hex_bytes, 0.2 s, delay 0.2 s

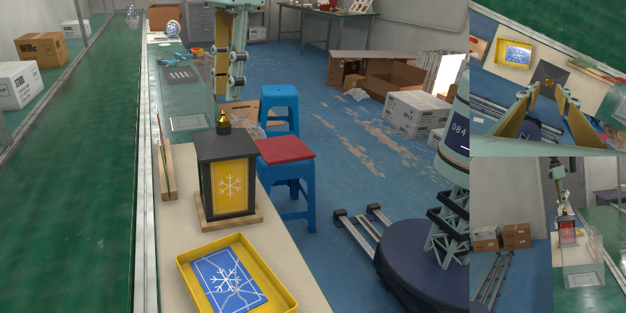R -20 216 693, -8 100 -5, -50 0 86, 44. Base. Camera 551, -1 49 87, 100 2 0

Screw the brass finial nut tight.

7427A976B83B9A87B7AE4800800800
